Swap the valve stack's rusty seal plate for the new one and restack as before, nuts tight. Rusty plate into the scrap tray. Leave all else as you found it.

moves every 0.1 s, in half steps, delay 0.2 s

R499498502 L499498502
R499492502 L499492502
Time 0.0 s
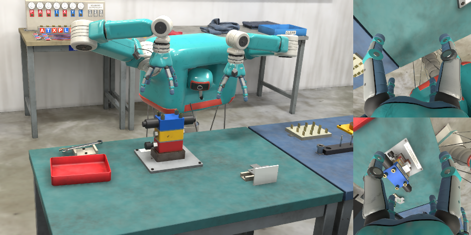C520 R491616644500600499579500561126t500427623i572500623m500572623r428500623e421577659 L562630681499600500420499440126t500573623i573500623m500427623r427500623e619588724

R499480502e499490497 L499480502e498478504
R497462501e500476496 L499462502e497460505
R497450501e500466496 L499450502e497448505
R499448502e502464496 L499450502e497450505
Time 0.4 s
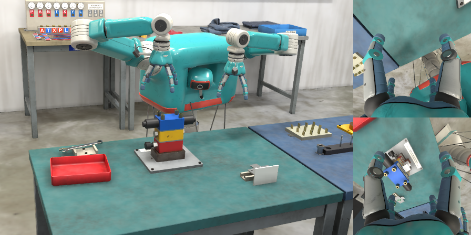C520 R491612644500600500579500561126t500427623i572500623m500572623r428500623e421574658 L562626681499600499420499440126t500573623i573500623m500427623r427500623e619584724

R499454502e502466496 L500454500e497454505
R499460502e499466497 L500458500e498460504
R499458502e499464497 L499458502e498458504
R499458502e502464496 L499458502e498458504
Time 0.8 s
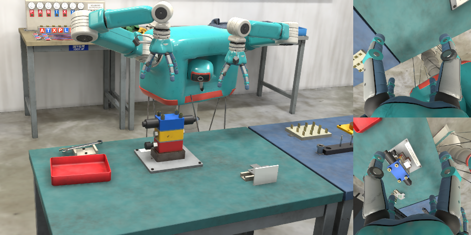C520 R491602644500600500579500561126t500427623i572500623m500572623r428500623e421567658 L562616681499600500420499440126t500573623i573500623m500427623r427500623e618574725

R500458500e502466496 L499458502e498456504
R500460500e503470495 L499462502e499460502
R500466500e500472496 L500468500e499464502
R499480502e500480496 L500482500e500474500
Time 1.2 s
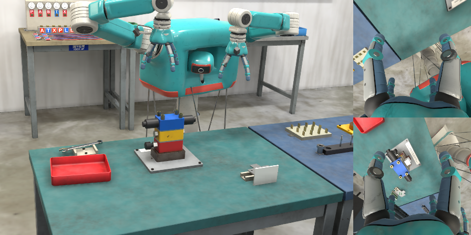C520 R491593644500600500579500561126t500427623i572500623m500572623r428500623e422559657 L562607681499600500420499440126t500573623i573500623m500427623r427500623e618564726

R499492502
hold
hold
hold
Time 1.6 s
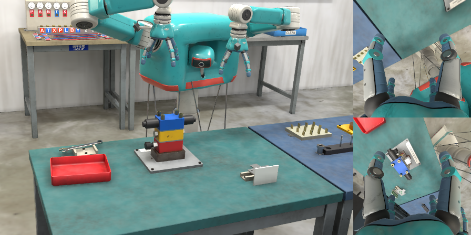C520 R491591644500600500579500561126t500427623i572500623m500572623r428500623e422557656 L562606681499600500420499440126t500573623i573500623m500427623r427500623e618561726

hold
B497500501
B488500503
B475500505
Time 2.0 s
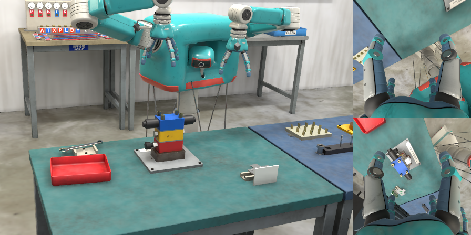C520 R491591644500600500579500561126t500427623i572500623m500572623r428500623e421557657 L562606681499600500420499440126t500573623i573500623m500427623r427500623e617561726

B464500508
B454500511
B445500514
B439500516
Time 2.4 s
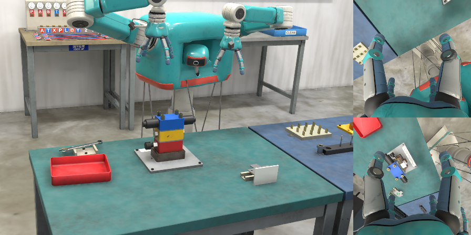C520 R483591655500600500578500562126t500427623i572500623m500572623r428500623e414557667 L554605693499600500421499439126t500573623i573500623m500427623r427500623e609561739

B436500517
L496496503 B435500518
B436500519
B440500519
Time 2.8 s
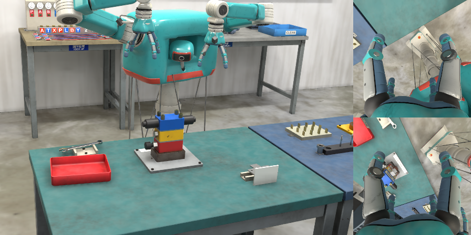C520 R470591675500600500576500565126t500427623i572500623m500572623r428500623e400557684 L539605715499600500423499436126t500573623i573500623m500427623r427500623e593561763

B446500519
B455501518
B466501516
B478501516
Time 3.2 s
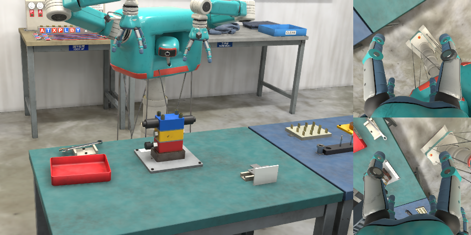C520 R457591692500600500574500567126t500427623i572500623m500572623r428500623e388557699 L525605734499600499425499434126t500573623i573500623m500427623r427500623e578561782

R504500495499500502500
B498501504
B500500489
B500500475
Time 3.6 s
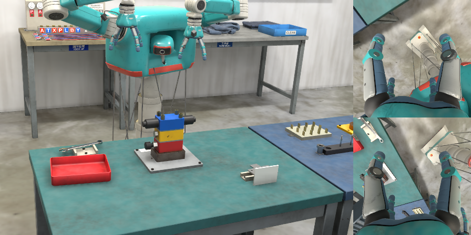C520 R457591695500600499573501569126t500427623i572500623m500572623r428500623e387557701 L524605739499600499426499432126t500573623i573500623m500427623r427500623e575561789

R492494507 B501500462
R496496505 B501499452
L499498497 B501498443
R499500497 B501497435
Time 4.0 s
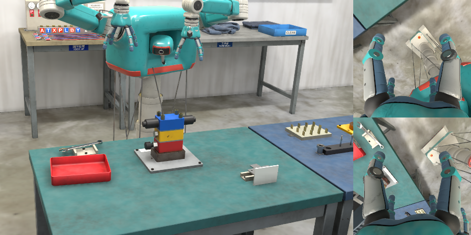C520 R447591698500600499579501562126t500427623i572500623m500572623r428500623e378557710 L517605736499600499421499439126t500573623i573500623m500427623r427500623e573561781

B501495431
B501493429
R500498500 B501491424
R497498501500502500500 L498500499 B501489421
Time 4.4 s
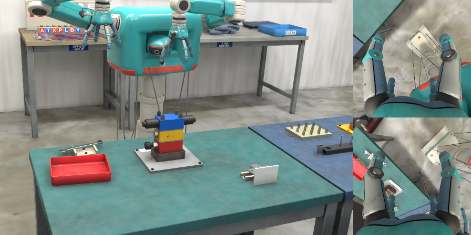C520 R426591707500600499589501545126t500427623i572500623m500572623r428500623e361557732 L502605730499600500410499456126t500573623i573500623m500427623r427500623e566561763

B500486422
R500498500 B500484426
B500481425
B500479426
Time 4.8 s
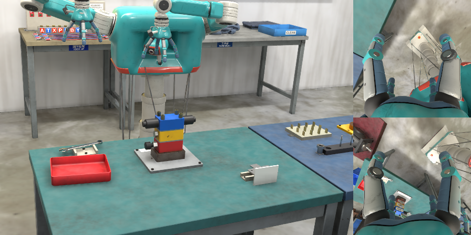C520 R405591722500600499598501522126t500427623i572500623m500572623r428500623e347557763 L484605727499600500402499478126t500573623i573500623m500427623r427500623e554561744

B501477432
B501475436
B502473441
B504471447
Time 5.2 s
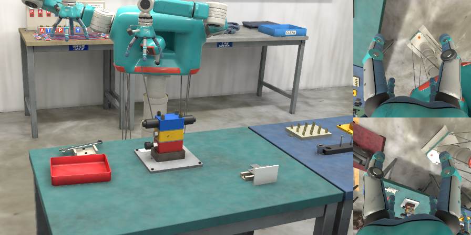C520 R389591740499600499600501502126t500427623i572500623m500572623r428500623e341557791 L468605728499600500400499499126t500573623i573500623m500427623r427500623e540561730

B505469455
R498498499 L498498499 B505468477
R503498495500498500500 B504466489
B504466490
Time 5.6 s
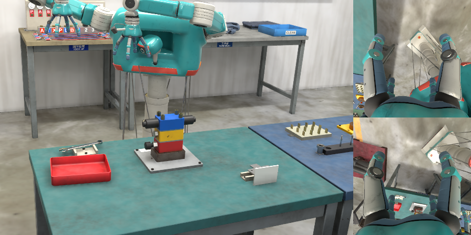C520 R381591752500600500599500488126t500427623i572500623m500572623r428500623e341557809 L457606729499600500401499513126t500573623i573500623m500427623r427500623e529561722

R499496506 B506466499
L500496504 B514465509
R501498498 B526465527
B538467545
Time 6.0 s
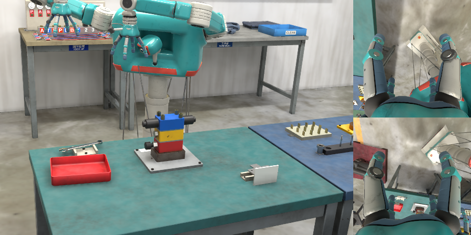C520 R379591754499600499599500485126t500427623i572500623m500572623r428500623e341557812 L455605729499600500401499517126t500573623i573500623m500427623r427500623e526561718

R502500487 L502502487 B548469561
B556471571
R501498498 B562473576
B565476578
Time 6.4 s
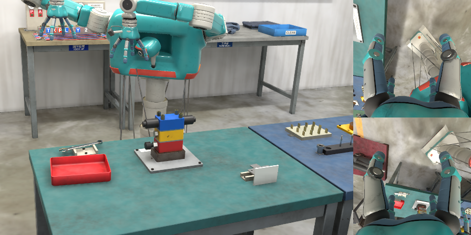C520 R381591727499600499600500492126t500427623i572500623m500572623r428500623e338557782 L458605707499600500400499509126t500573623i573500623m500427623r427500623e530561703

L503498499 B567479580
B565481578
B561483574
B555486567
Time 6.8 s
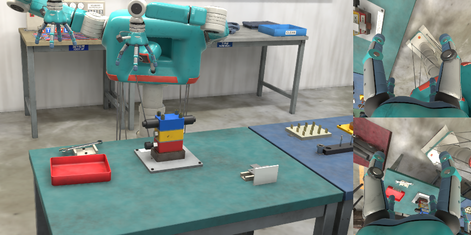C520 R390591687500600499600500507126t500427623i572500623m500572623r428500623e339557736 L470605679499600500400499494126t500573623i573500623m500427623r427500623e541561685

B546488559
B535489551
B523490541
R499496511
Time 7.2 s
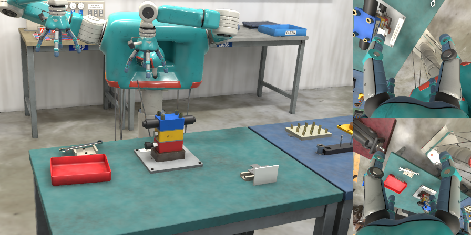C520 R399591660500600500599501516126t500427623i572500623m500572623r428500623e344557705 L479606660499600500401499484126t500573623i573500623m500427623r427500623e549561674

hold
hold
L496498503
hold
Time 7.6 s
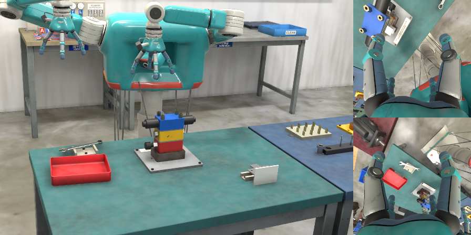C520 R403591655500600499598501522126t500427623i572500623m500572623r428500623e346557695 L483605659499600500402499479126t500573623i573500623m500427623r427500623e553561675

hold
hold
hold
R515510492500492500500t500502500i498500500m500498500r502500500 L511506490500528500500t500497500i497500500m500503500r503500500 B500500500
